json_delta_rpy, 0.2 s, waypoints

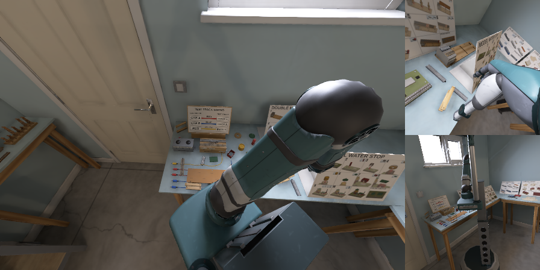R -20 -448 220, 15 1 -99, -41 -91 -7, 69, tips 16 -11 123, 16 102 125, 6 44 74. Base. Camera 4 132 858, 53 -34 -78, -54 -84 0

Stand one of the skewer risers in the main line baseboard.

{"arm": {"position": {"x": -4.7, "y": -4.0, "z": -35.2}, "rotation": {"roll": -1.4, "pitch": 4.1, "yaw": 5.0}, "thumb": {"thumb_x": -0.2, "thumb_y": -0.5, "thumb_z": -0.3}, "index": {"index_x": 0.1, "index_y": 3.8, "index_z": -1.5}, "middle": {"middle_x": 0.0, "middle_y": 0.0, "middle_z": 0.1}}}
